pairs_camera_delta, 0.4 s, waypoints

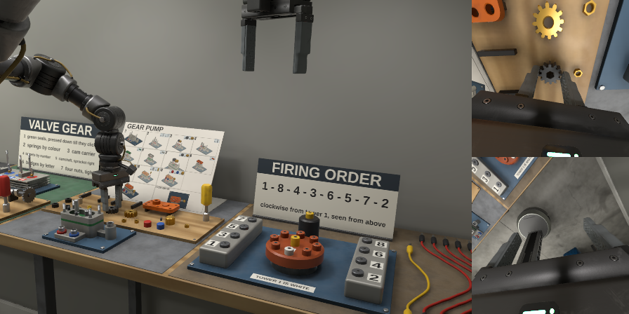R 58 -148 665, -3 98 22, 61 19 -77, 110. L -404 159 1357, -3 98 21, -62 15 -77, 39. Camera 484, 3 -98 -22

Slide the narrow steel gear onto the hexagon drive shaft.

R: position x=+0 y=+0 z=+0 | L: position x=-2 y=-20 z=-13 grip=-38
